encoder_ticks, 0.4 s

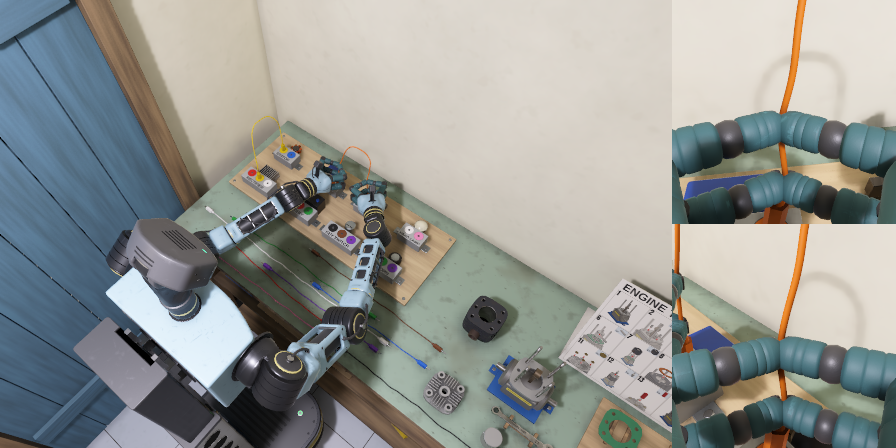R joints 48 2 -36 45 93 -23 21, 729 31 116, 69 69 -21, 71 -71 0, 0, tips 19 -7 108, 19 4 108, -19 4 109, -19 -6 109. L joints 28 7 -23 76 -14 -25 120, 727 131 118, 97 -13 -21, -13 -99 0, 0, tips 19 4 110, 19 -7 110, -19 -5 110, -19 4 110. Torso joints 699. Base. Camera -44 -521 1408, 39 35 -85, 63 -78 -3
2599,2067,1643,2560,3105,1781,2288,0,19,-7,108,19,4,108,-19,4,109,-19,-6,109,2369,2125,1791,2914,1891,1760,3418,0,19,4,110,19,-7,110,-19,-5,110,-19,4,110,699,0,0,2048

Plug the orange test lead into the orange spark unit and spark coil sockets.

2600,2056,1654,2541,3116,1778,2261,0,19,9,92,19,-18,81,-19,-20,79,-19,18,80,2372,2122,1792,2899,1885,1772,3424,0,19,-15,88,19,18,78,-19,20,76,-19,-21,77,699,0,0,2048
